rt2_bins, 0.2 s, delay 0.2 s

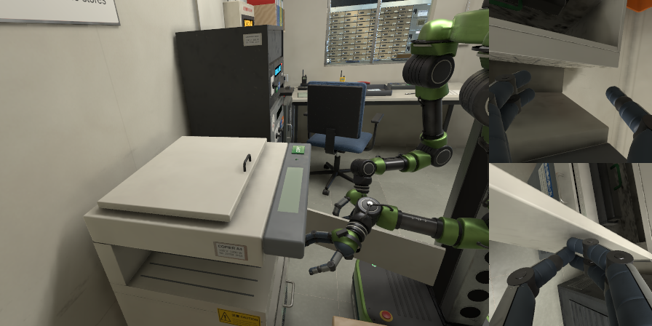R 357 -16 611, 63 45 -64, 74 -8 67, 0, tips 0 -4 144, 12 4 146, -12 4 146. L 472 329 723, 88 33 -34, -35 94 0, 87, tips 0 52 146, 12 -54 147, -12 -50 147. Camera 472 923 1323, 25 -86 -44, -97 -25 -7

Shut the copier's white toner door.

0 147 153 128 129 124 126 255 128 128 128 128 128 128 128 128 128 128 128 128 128 128 128 107 128 126 128 128 130 128 128 130 128
